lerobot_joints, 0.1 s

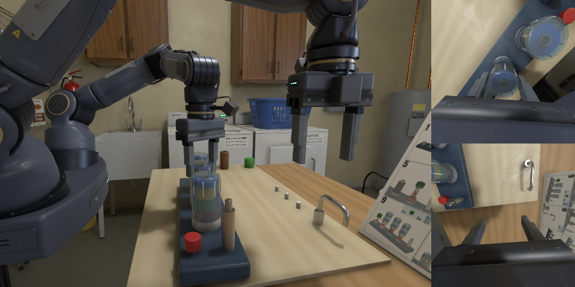R joints -10 43 -40 62 7 75 74, 570 -362 204, 1 0 -100, 100 -9 0, 72. L joints -18 67 47 79 -58 77 -165, 424 -140 128, 0 0 -100, -89 -46 0, 58. Torso joints 572. Base. Camera 315 -646 280, 27 95 -17, 96 -27 0
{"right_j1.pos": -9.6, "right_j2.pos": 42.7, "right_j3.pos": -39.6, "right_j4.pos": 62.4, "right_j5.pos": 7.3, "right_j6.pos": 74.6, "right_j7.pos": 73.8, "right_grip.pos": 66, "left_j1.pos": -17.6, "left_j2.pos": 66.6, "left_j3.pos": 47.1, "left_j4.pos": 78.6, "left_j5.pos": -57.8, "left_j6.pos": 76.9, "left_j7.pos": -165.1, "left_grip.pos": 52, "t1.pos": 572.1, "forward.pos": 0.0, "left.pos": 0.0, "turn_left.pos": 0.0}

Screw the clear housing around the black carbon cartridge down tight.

{"right_j1.pos": -9.5, "right_j2.pos": 42.8, "right_j3.pos": -39.6, "right_j4.pos": 62.2, "right_j5.pos": 7.4, "right_j6.pos": 74.7, "right_j7.pos": 73.7, "right_grip.pos": 33, "left_j1.pos": -17.4, "left_j2.pos": 66.7, "left_j3.pos": 47.2, "left_j4.pos": 78.7, "left_j5.pos": -57.9, "left_j6.pos": 77.0, "left_j7.pos": -166.1, "left_grip.pos": 66, "t1.pos": 572.0, "forward.pos": 0.0, "left.pos": 0.0, "turn_left.pos": 0.0}
